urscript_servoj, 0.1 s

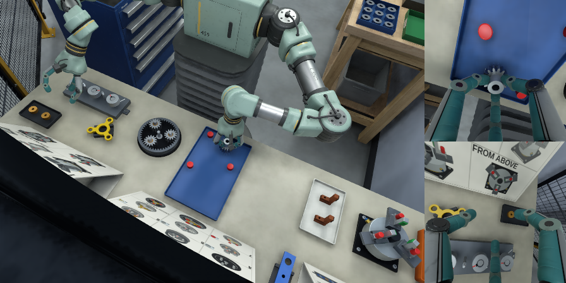R joints 82 67 -77 124 -157 104 -52, 523 -368 161, 56 -18 -81, -27 -96 3, 77, tips 0 -46 146, 40 23 146, -40 23 147. L joints 77 48 -87 132 -137 111 12, 363 192 44, 0 0 -100, 81 -59 0, 21, tips 0 20 146, 16 -10 146, -15 -8 146. Torso joints 378. Base. Camera 886 322 896, -50 -18 -85, -44 89 7
servoj([1.4256, 1.1623, -1.3427, 2.1629, -2.7437, 1.8205, -0.8995]) # right
rq_move(118) # right
set_thumb([0.000, -0.046, 0.146]) # right
set_index([0.040, 0.023, 0.146]) # right
set_middle([-0.040, 0.023, 0.147]) # right
servoj([1.3389, 0.8293, -1.5137, 2.3080, -2.3976, 1.9432, 0.2072]) # left
rq_move(217) # left
set_thumb([0.000, 0.020, 0.146]) # left
set_index([0.016, -0.010, 0.146]) # left
set_middle([-0.015, -0.008, 0.146]) # left
set_torso([0.378])
set_base([0.000, 0.000, 0.0000])

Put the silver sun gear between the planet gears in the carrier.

servoj([1.4248, 1.1639, -1.3418, 2.1639, -2.7429, 1.8188, -0.8984]) # right
rq_move(117) # right
set_thumb([0.000, -0.047, 0.146]) # right
set_middle([-0.040, 0.024, 0.147]) # right
servoj([1.3806, 0.8314, -1.4907, 2.3210, -2.3568, 1.9745, 0.2006]) # left
rq_move(243) # left
set_thumb([0.000, 0.002, 0.137]) # left
set_index([-0.006, 0.004, 0.132]) # left
set_middle([0.006, 0.003, 0.132]) # left
set_base([0.000, 0.000, 0.0002])
